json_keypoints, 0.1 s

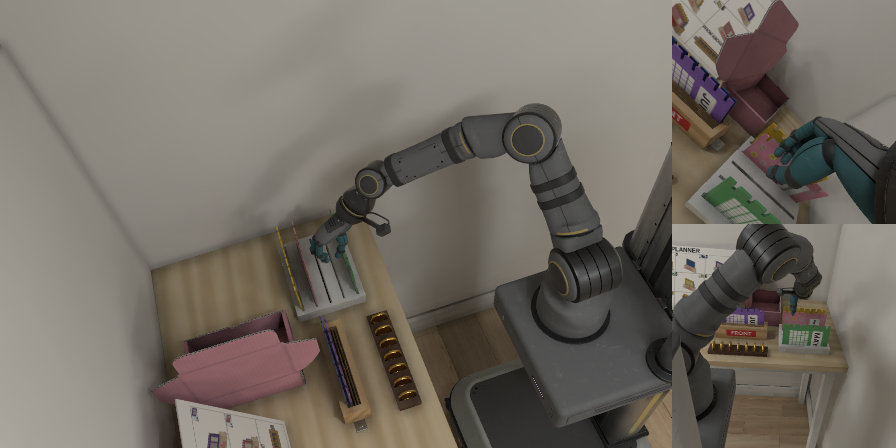R 469 -272 962, 7 5 -100, 100 1 7, 13, tips 13 26 105, 17 52 105, 3 52 105. Base. Camera 544 518 2195, -7 -57 -82, -95 29 -12
{"arm": {"points": [461.6, -277.6, 1081.6, 453.1, -272.3, 960.9, 485.8, -272.1, 963.1], "thumb": [12.7, 26.5, 104.7], "index": [17.2, 52.0, 105.1], "middle": [3.4, 51.7, 105.1]}, "base": [0.0, 0.0, 0.000]}

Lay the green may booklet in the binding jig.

{"arm": {"points": [438.0, -335.4, 1083.6, 429.6, -333.6, 962.8, 462.2, -333.6, 964.9], "thumb": [12.6, 26.6, 104.7], "index": [17.2, 52.8, 105.0]}, "base": [-0.1, 0.1, 0.000]}
